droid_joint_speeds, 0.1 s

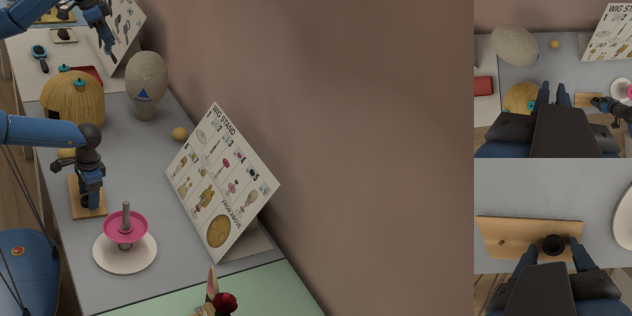R joints -19 -3 75 0 -72 -3, 367 -118 785, -1 0 -100, 38 -93 0, 66. L joints 1 -8 140 0 -106 0, 429 221 1133, 45 0 -89, 1 -100 0, 18. Torso joints 845. Base. Camera 424 -1249 1826, 25 76 -60, 97 -20 15

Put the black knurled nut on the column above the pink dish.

[0.00, 0.01, -0.03, 0.00, 0.02, 0.00, 0.30, 0.00, 0.01, -0.01, 0.00, 0.00, 0.00, 0.81, 0.000, 0.000, 0.000, 0.00]
